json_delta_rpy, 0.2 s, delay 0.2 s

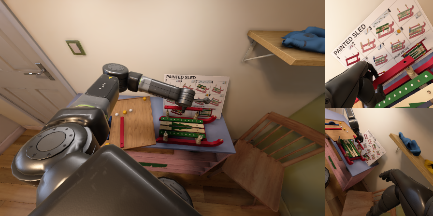R 472 -400 409, 0 0 -100, 57 82 0, 96, tips 15 -12 123, 21 106 124, 4 106 125, -13 107 122, -28 104 102. L 495 191 138, 0 0 -100, -88 -47 0, 8, tips 18 -31 106, 18 -62 108, 6 -45 63, -10 -43 56, -22 -41 51. Base. Head 34 49. Camera 59 43 657, 54 37 -75, 57 -82 0

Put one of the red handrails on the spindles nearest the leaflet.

{"left": {"position": {"x": 0.1, "y": 0.5, "z": -1.2}, "grip": 0.00, "index": {"index_x": -0.2, "index_y": 1.1, "index_z": -1.1}}}
